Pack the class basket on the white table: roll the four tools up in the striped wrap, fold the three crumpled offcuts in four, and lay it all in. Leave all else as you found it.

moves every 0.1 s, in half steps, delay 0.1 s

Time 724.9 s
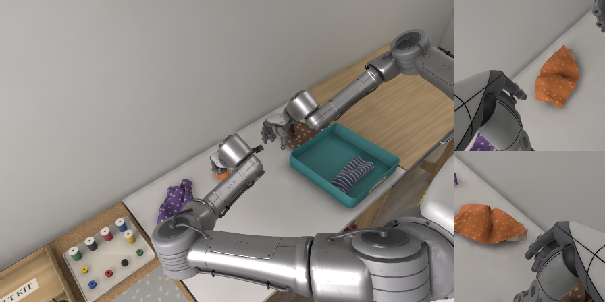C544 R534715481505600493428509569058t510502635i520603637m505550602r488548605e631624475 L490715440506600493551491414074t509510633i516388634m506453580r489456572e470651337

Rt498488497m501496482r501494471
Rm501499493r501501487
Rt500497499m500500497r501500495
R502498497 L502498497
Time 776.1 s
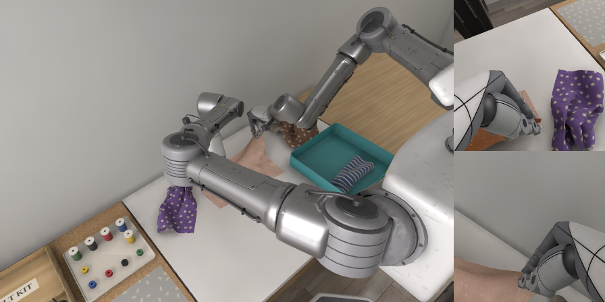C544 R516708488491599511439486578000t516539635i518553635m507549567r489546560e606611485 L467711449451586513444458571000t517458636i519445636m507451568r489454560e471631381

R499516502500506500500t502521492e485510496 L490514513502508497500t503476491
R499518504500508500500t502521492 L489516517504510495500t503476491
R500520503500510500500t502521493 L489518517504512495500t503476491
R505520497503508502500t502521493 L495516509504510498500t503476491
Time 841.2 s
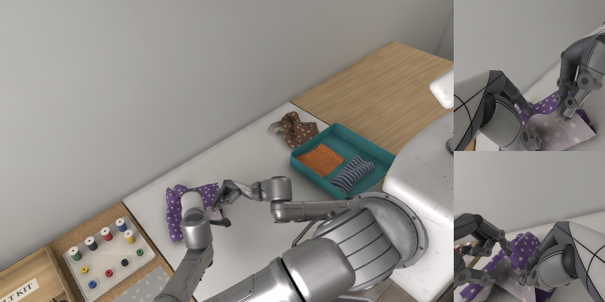C544 R478730421427557463450491586000t517543636i518555636m507548567r489546560e615713407 L464726415495593537526537411018t515473634i516425636m507453580r489457571e461659292

Rt503522492 L500468490497502495500
Rt503522492 L499472492
Rt503522492 L499480494
Rt503522492 L501488496498500499500
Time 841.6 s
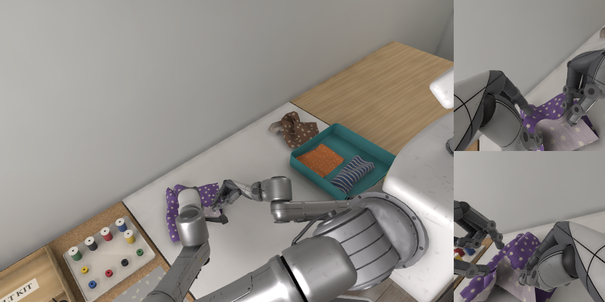C544 R478730421427557463450491586000t517543636i518555636m507548567r489546560e615713407 L464720414498593536526535410018t515473634i516425636m507453580r489457571e459652291

R503498500t503522492
Rt503522492 L503496500
Rt503522492
Rt503522492
Rt503522492
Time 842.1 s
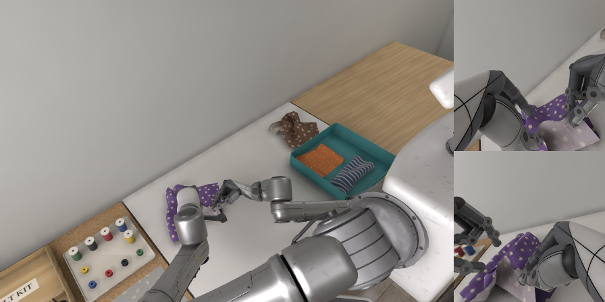C544 R478730421427557463450491586000t517543636i518555636m507548567r489546560e615713407 L464719413499594535527534410018t515473634i516425636m507453580r489457571e458651291

R504496498503498500500t503522492 L503494500500502500500
R507492495507496498500t503522492 L500490500496506499500
R511488493514492496500t503522492 L499482502492508497500
R513486490519488495500t503522492 L496476502491510495500
R514484488521486493500t503522492 L495472503490514497500
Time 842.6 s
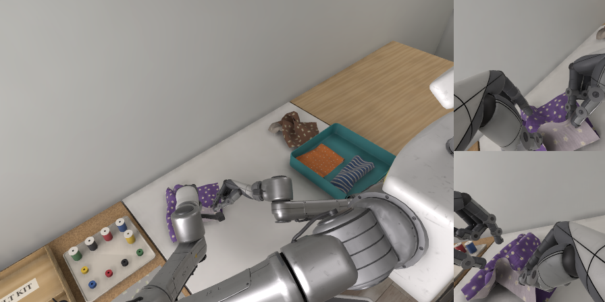C544 R480729420429561464446486583000t517543636i518555636m507548567r489546560e616713411 L463717413502595532523531408018t515473634i516425636m507453580r489457571e456644294

R514482488522486492500t503522492 L493470502488514496500
R513480487523484493500t503522492 L494470501487514494500
R514482486523484493500t503522492 L494470501487514494500
R514482486523484493500t503522492 L496470502488516496500
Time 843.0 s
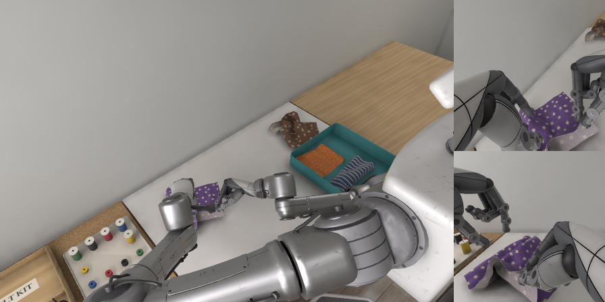C544 R483726417437572469436475572000t517543636i518555636m507548567r489546560e618711420 L462711413509597522513521403018t515473634i516425636m507453580r489457571e451629300

R516482487523486493500t503522492 L499472504488516496500
R516482487523486493500t503522492 L501476508487518497500
R517484485522486492500t503522492e494480546 L504480514486520499500
R517484485522484492500t503522492 L511486519484522500500
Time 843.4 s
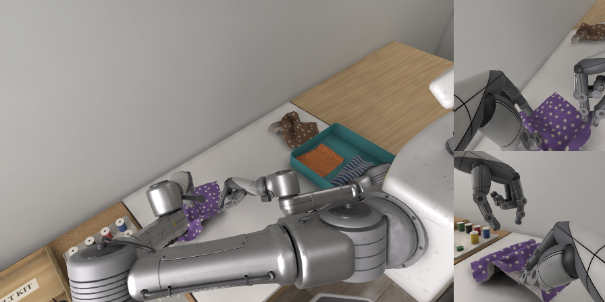C544 R486723415444580476427467560000t517543636i518555636m507548567r489546560e618708428 L462707415513598512500512401018t515473634i516425636m507453580r489457571e449612311

R517484485522484492500t503522492 L514488521484524500500
R517484485522486492500t503522492 L515490522484524500500
R517482485522486492500t503522492 L515490522484524500500
R517484485522486492500t503522492 L514490521483524502500e525442604
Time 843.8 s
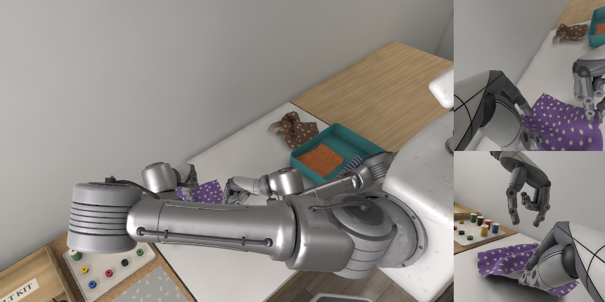C544 R489720412451586485420463546000t517543636i518555636m507548567r489546560e616704436 L464705419514599499483501402018t515473634i516425636m507453580r489457571e452597331

R517484485523486493500t503522492 L514490521483524502500
R517484485523486493500t503522492 L515490522483526502500
R518484484522486492500t503522492 L517490524486526502500e528478578
R517484485522486492500t503522492 L518490522486524502500e520498562
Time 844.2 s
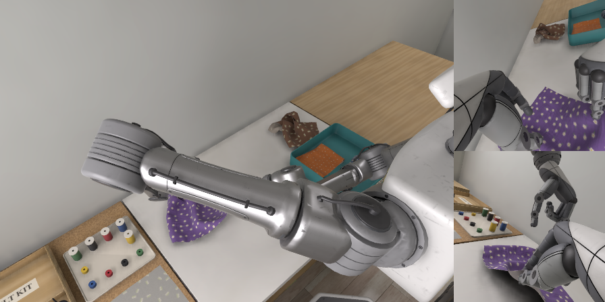C544 R493717409457590495414461532000t517543636i518555636m507548567r489546560e614700441 L466703423511598485465490407018t515473634i516425636m507453580r489457571e458588349

R516486482522486492500t503522492 L518494519484524500500e520506559
R516486482521486493500t503522492 L519496521483524502500e523506561
R517486485521486493500t503522492 L525500523485524503500e524510563
R518488486519484495500t503522492 L533504523487524507500e527510562
